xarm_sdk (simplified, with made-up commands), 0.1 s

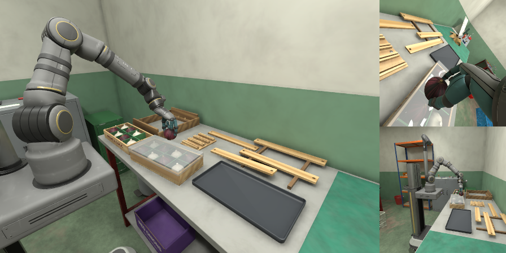R 452 -15 888, 1 -1 -100, 12 -99 1, 33, tips 12 6 105, 13 67 105, 5 37 53. Base. Camera 43 -596 1204, 62 69 -38, 73 -68 -4
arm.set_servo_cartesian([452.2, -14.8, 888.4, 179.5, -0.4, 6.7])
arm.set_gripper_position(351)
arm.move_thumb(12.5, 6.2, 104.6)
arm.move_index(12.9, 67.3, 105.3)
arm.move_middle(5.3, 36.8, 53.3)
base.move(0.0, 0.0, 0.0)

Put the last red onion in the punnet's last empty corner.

arm.set_servo_cartesian([450.0, 43.4, 888.2, 179.8, -0.1, 17.7])
arm.set_gripper_position(192)
arm.move_thumb(12.8, 20.4, 103.6)
arm.move_index(14.1, 53.4, 103.1)
arm.move_middle(5.3, 36.8, 53.2)
